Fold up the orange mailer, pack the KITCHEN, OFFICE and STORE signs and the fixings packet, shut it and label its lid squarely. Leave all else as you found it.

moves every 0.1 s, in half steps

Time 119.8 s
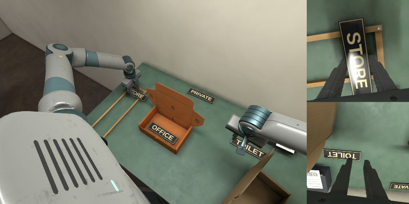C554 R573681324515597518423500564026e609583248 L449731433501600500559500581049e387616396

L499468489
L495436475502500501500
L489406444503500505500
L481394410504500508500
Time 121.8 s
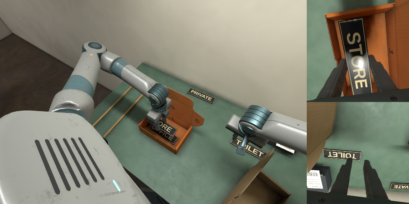C554 R573681324515597518423500564026e609583249 L491709359499600501560500580049e421623404

L512504492
hold
hold
hold
L500528497498500499500
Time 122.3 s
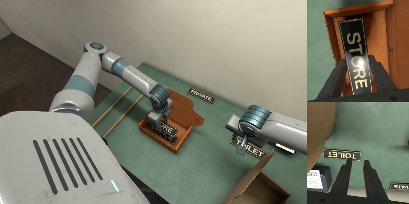C554 R573681324515597518423500564026e609583248 L492709359500600501560500580049e423624404

L500558497
L497584497
L498592499
L498582499
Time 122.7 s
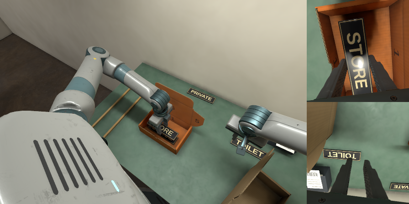C554 R573681324515597518423500564026e609583248 L492720359500600500560501580049e423629402

L500566497501500498514
L500540497
hold
hold
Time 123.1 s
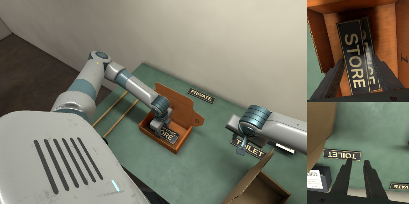C554 R573681324515597518423500564026e609583248 L492729359500600500560500580063e424634401

hold
hold
L500466497
L498432496
